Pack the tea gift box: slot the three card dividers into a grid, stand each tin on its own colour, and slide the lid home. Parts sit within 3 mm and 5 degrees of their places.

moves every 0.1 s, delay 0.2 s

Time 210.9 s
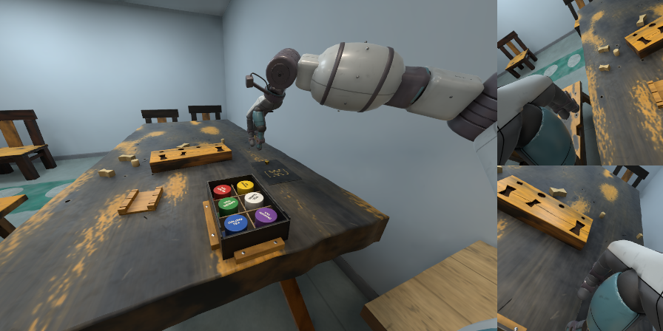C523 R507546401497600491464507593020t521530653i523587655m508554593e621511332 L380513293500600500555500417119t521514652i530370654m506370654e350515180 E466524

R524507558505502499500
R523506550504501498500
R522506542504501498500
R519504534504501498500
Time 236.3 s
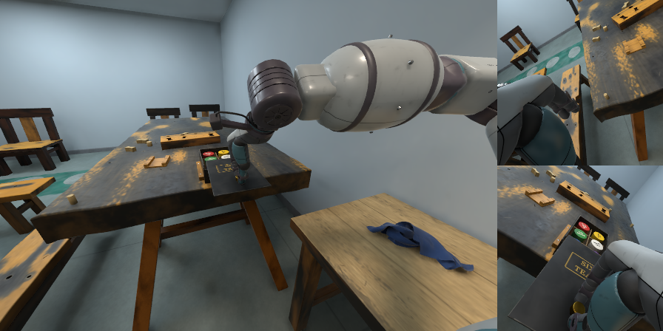C523 R493558355497600509467491594005t522540653i524575655m509555579e620503329 L380513293500600500555500417119t521514652i530370654m506370654e350515180 E466524

R500506500
hold
hold
R499501502499500500500
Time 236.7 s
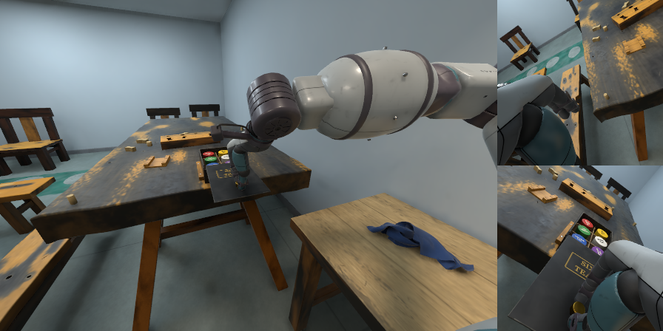C523 R493562355497600508466491594005t522540653i524575655m509555579e620504330 L380513293500600500555500417119t521514652i530370654m506370654e350515180 E466524

R498502506499499500500
R497503508498499500500
R497503507498499499500
hold
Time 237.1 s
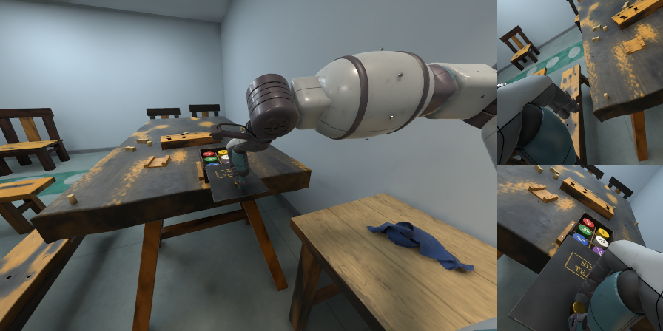C523 R493563356497600507465492593005t522540653i524575655m509555579e620504330 L380513293500600500555500417119t521514652i530370654m506370654e350515180 E466524

R499500501500499500500
hold
hold
hold
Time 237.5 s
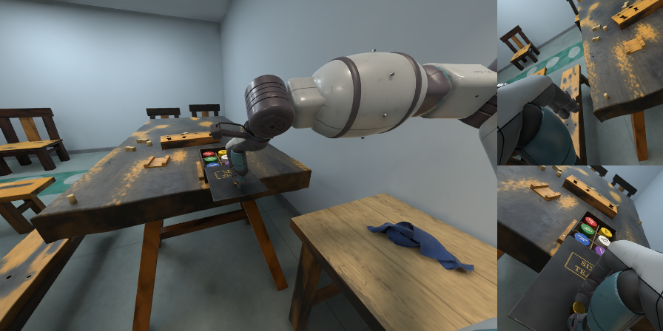C523 R492563357498600505464494593005t522540653i524575655m509555579e619504331 L380513293500600500555500417119t521514652i530370654m506370654e350515180 E466524

R499501502
R499503504
R499503505
R499503505
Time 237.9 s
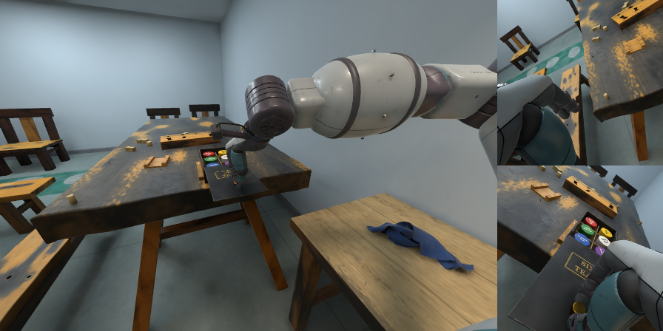C523 R492564358498600505464494593005t522540653i524575655m509555579e619504331 L380513293500600500555500417119t521514652i530370654m506370654e350515180 E466524

R499503504
R499503503
R499503503
R498503503
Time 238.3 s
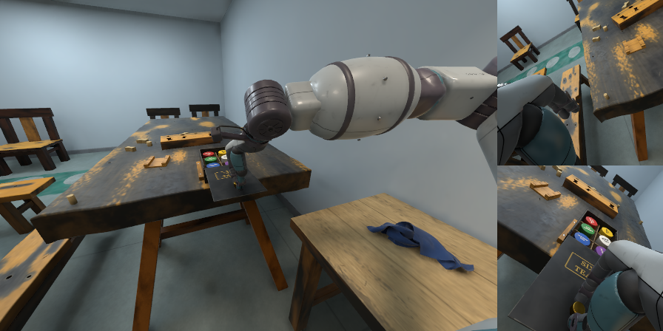C523 R491565360498600505464494593005t522540653i524575655m509555579e619505331 L380513293500600500555500417119t521514652i530370654m506370654e350515180 E466524

hold
hold
hold
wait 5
R500500501
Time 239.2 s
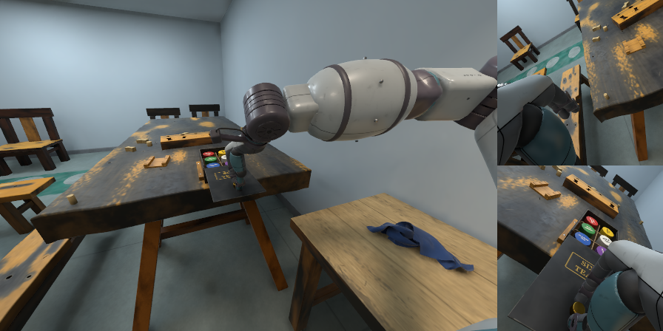C523 R491566361498600505464494593005t522539653i524575655m509555579e618505332 L380513293500600500555500417119t521514652i530370654m506370654e350515180 E466524

R499500503
R498501505
R498501506
R498501506
R498500507
R498500507
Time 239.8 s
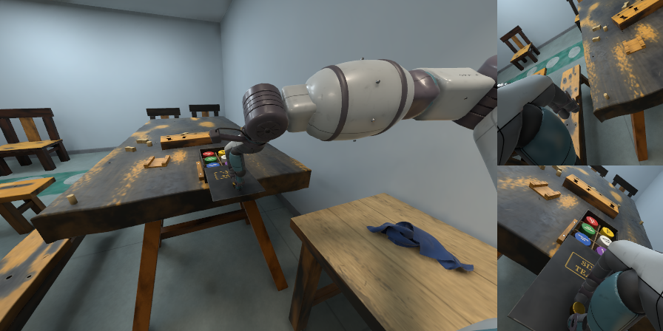C523 R490566362498600505464494593005t522539653i524574654m509555579e617504332 L380513293500600500555500417119t521514652i530370654m506370654e350515180 E466524

R498500507
R498500507
R498500507501500500500
R498500507
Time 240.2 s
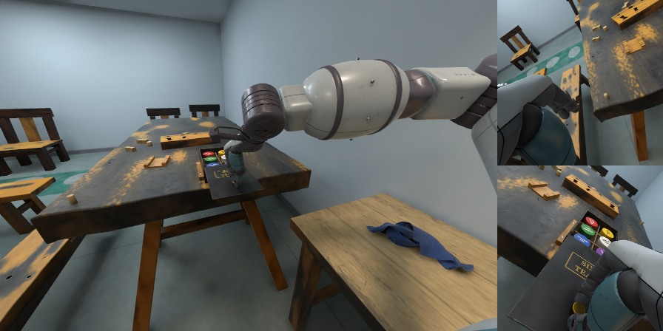C523 R489566364498600505464494593005t522539653i524574654m509555579e617504332 L380513293500600500555500417119t521514652i530370654m506370654e350515180 E466524

R498500506
R498500506
R498500507
R498500507
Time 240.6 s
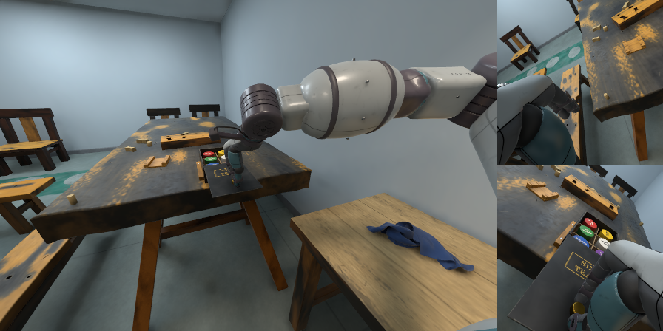C523 R489566367498600506464494593005t522539653i524574654m509555579e616504333 L380513293500600500555500417119t521514652i530370654m506370654e350515180 E466524

hold
hold
hold
R498500507
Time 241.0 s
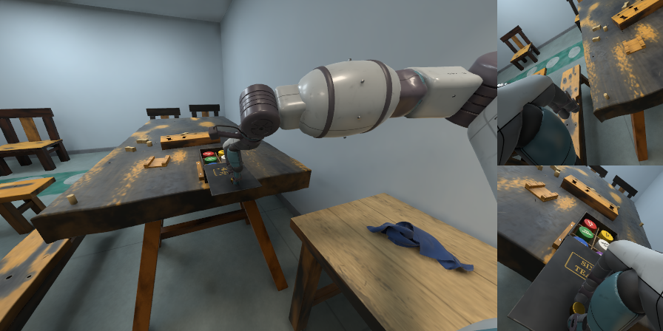C523 R488566369498600506464494593005t522539653i524574654m509555579e615503333 L380513293500600500555500417119t521514652i530370654m506370654e350515180 E466524

R496500513
R492500521
R490501528
R488501534
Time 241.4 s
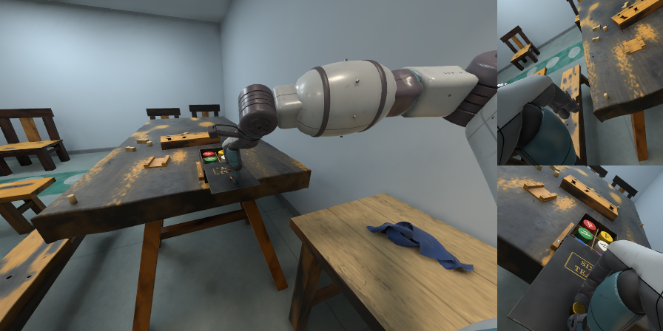C523 R487566372498600506464494593006t522539653i524574654m509555579e614503334 L380513293500600500555500417119t521514652i530370654m506370654e350515181 E466524

R487501537e484499509
R487500538e483501510
R487501538
R487501538t502519495i502485495
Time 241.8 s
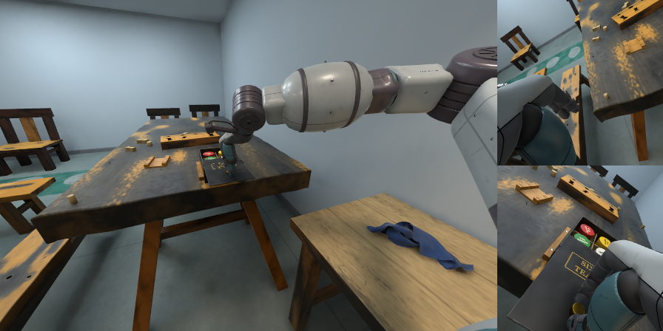C523 R482566385498600505464495593006t522538653i524573654m509555579e608502337 L380513293500600500555500417119t521514652i530370654m506370654e350515181 E466524

R487500538
R487500538
R487500537
R489501534
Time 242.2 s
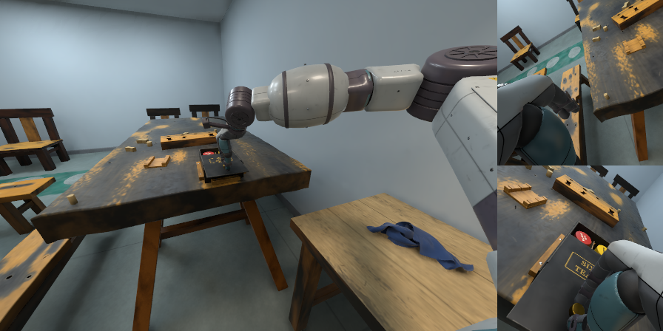C523 R477566399498600505464495593006t522537653i524573654m509555579e600501340 L380513293500600500555500417119t521514652i530370654m506370654e350515181 E466524

R491500529
R493501522
R495500516
R497500511
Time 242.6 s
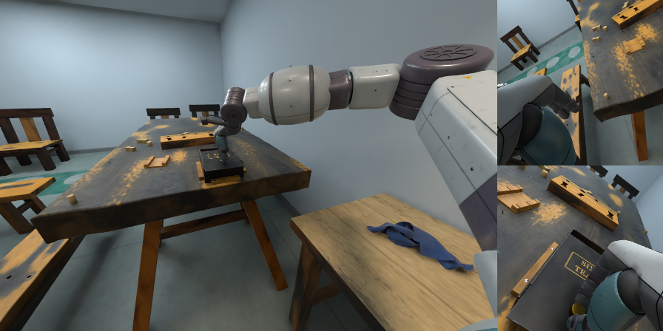C523 R473566412498600505464495593006t522537653i524573654m509555579e592500343 L380513293500600500555500417119t521514652i530370654m506370654e350515180 E466524

R497501509
R498500508
R498500507501500500500e497504503
R499501505
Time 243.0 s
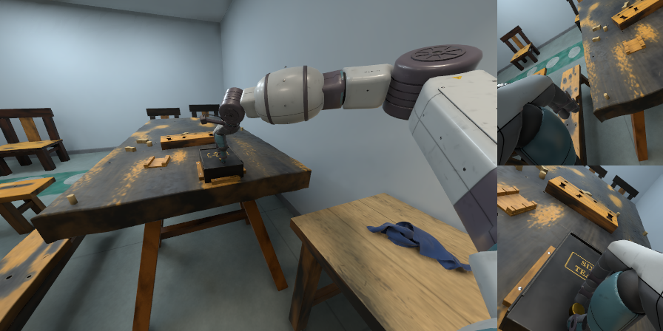C523 R471566416498600505464494593006t522538653i524573654m509555579e589500344 L380513293500600500555500417119t521514652i530370654m506370654e350515180 E466524

hold
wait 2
R501500500t501515496i501490497
R501499498t500505499i500497499
R501493498t500499500i500500499
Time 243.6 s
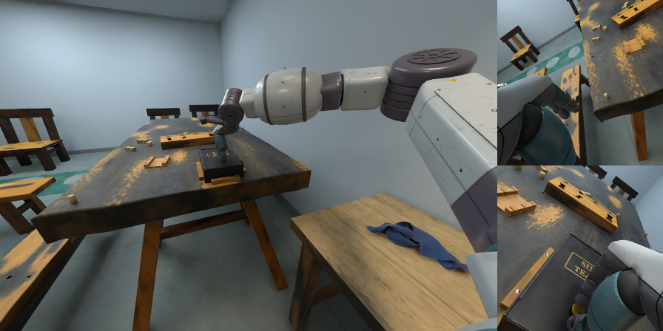C523 R471567417498600506464494593006t522537653i524573654m509555579e589501345 L380513293500600500555500417119t521514652i530370654m506370654e350515181 E466524

R501484499i500500499
R501472497t500498500
R502466494t500498500i499503501m500500502
R505468485t500495500i499508501
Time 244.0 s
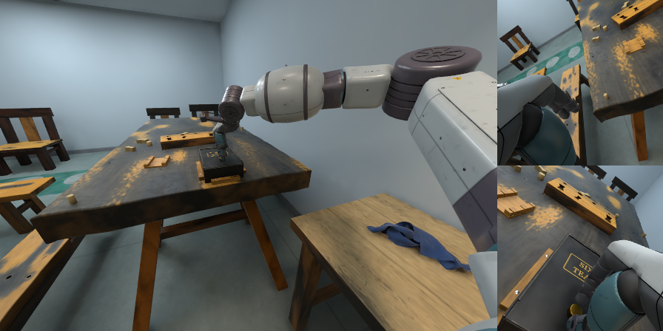C523 R471564416498600506464493593008t522537653i524574654m509555579e589500344 L380513293500600500555500417119t521514652i530370654m506370654e350515180 E466524

R508473478t500493500i499511501m500499508
R508481478t500495500m500499505
R506488483i499505500m500497506
R503495491m499500507
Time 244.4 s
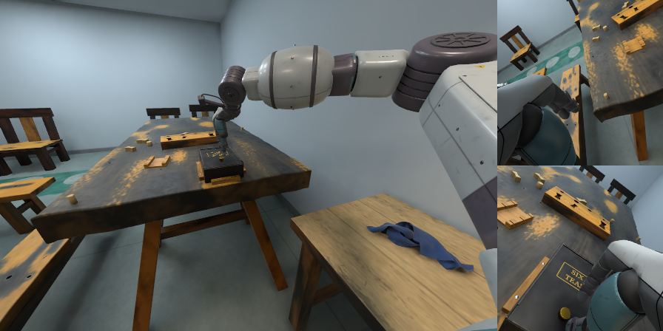C523 R473551411498600507464493593016t522532653i523581655m509555582e593495341 L380513293500600500555500417119t521514652i530370654m506370654e350515180 E466524

hold
hold
Rm500501502
hold
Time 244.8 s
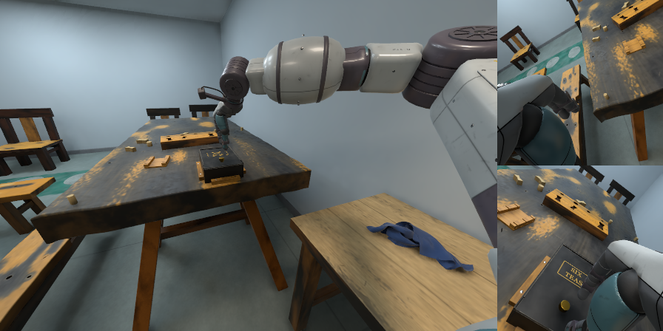C523 R475548406498600506464493593020t522529653i522587655m508554591e595494339 L380513293500600500555500417119t521514652i530370654m506370654e350515180 E466524

hold
hold
hold
hold
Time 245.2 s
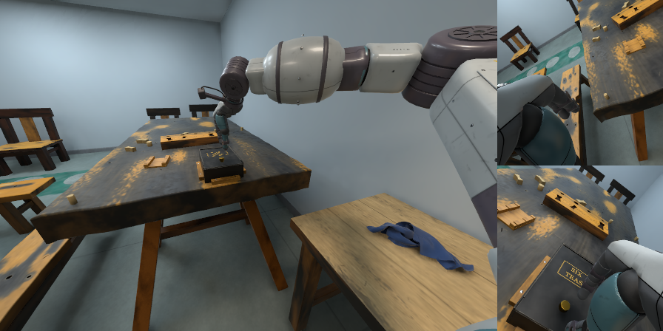C523 R475548406498600506464493593021t522529653i522587655m508554593e595494339 L380513293500600500555500417119t521514652i530370654m506370654e350515180 E466524

hold
hold
hold
hold
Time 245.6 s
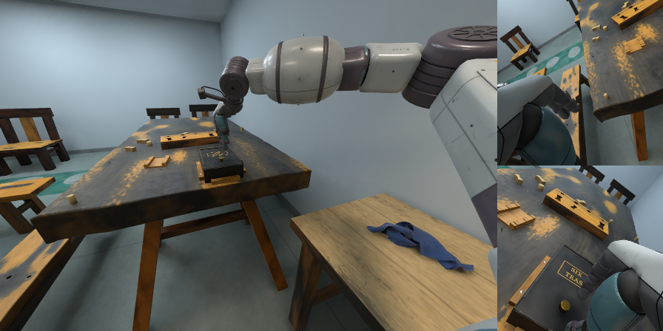C523 R475548406498600506464493593021t522529653i522587655m508554593e595494339 L380513293500600500555500417119t521514652i530370654m506370654e350515180 E466524

hold
hold
hold
hold
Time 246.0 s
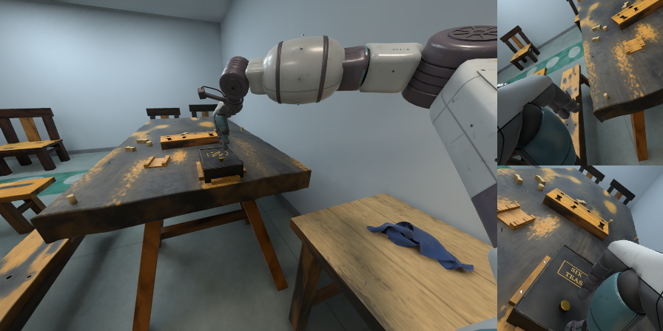C523 R475548406498600506464493593021t522529653i522587655m508554593e595494339 L380513293500600500555500417119t521514652i530370654m506370654e350515180 E466524

done
